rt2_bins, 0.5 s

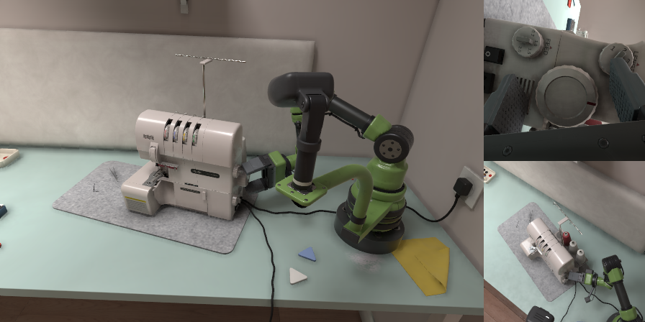R 280 199 123, 38 90 -22, -17 30 94, 83. Camera -202 713 581, 61 -62 -49, -69 -72 4

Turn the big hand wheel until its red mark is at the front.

0 128 128 128 127 127 127 123
